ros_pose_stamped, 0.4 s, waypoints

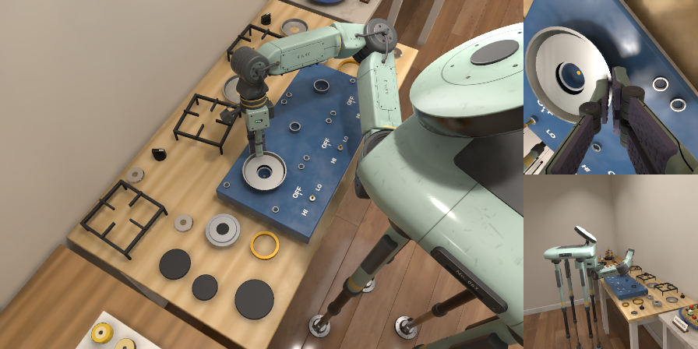R 509 149 108, -27 14 -95, 87 -40 -30, 2. Base. Camera 59 518 983, 38 -32 -87, -65 -76 0
pose: {position: {x: 0.5089, y: 0.1492, z: 0.1080}, orientation: {x: -0.832, y: -0.533, z: 0.076, w: 0.133}}
gripper: {position: 0.0024}
base: {forward: 0.0000, left: 0.0000, turn_left: 0.000}

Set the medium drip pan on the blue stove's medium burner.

pose: {position: {x: 0.5089, y: 0.1492, z: 0.1005}, orientation: {x: -0.828, y: -0.532, z: 0.081, w: 0.158}}
gripper: {position: 0.0000}
base: {forward: -0.0001, left: -0.0001, turn_left: 0.000}
